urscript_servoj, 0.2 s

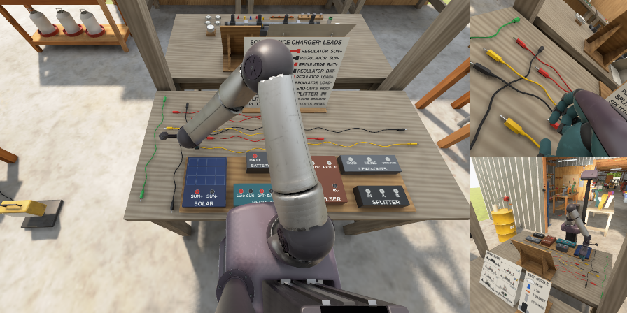R joints -18 56 35 103 76 -48 -55, 476 318 904, 0 0 -100, 100 -1 0, 13, tips 18 27 107, 17 67 108, 6 44 74, -10 40 66, -21 39 60. Torso joints 776. Base. Head 0 62. Camera 7 155 1643, 47 0 -88, 0 -100 0
servoj([-0.3156, 0.9727, 0.6082, 1.8046, 1.3220, -0.8361, -0.9628])
rq_move(221)
set_thumb([0.018, 0.027, 0.107])
set_index([0.017, 0.067, 0.108])
set_middle([0.006, 0.044, 0.074])
set_ring([-0.010, 0.040, 0.066])
set_little([-0.021, 0.039, 0.060])
set_torso([0.776])
set_base([0.000, 0.000, 0.0000])
set_head([-0.0008, 1.0810])

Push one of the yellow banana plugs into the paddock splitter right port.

servoj([-0.3568, 1.0192, 0.6050, 1.7495, 1.3455, -0.8701, -0.9512])
rq_move(220)
set_thumb([0.018, 0.027, 0.108])
set_middle([0.006, 0.043, 0.074])
set_ring([-0.010, 0.041, 0.066])
set_base([0.000, 0.000, -0.0001])
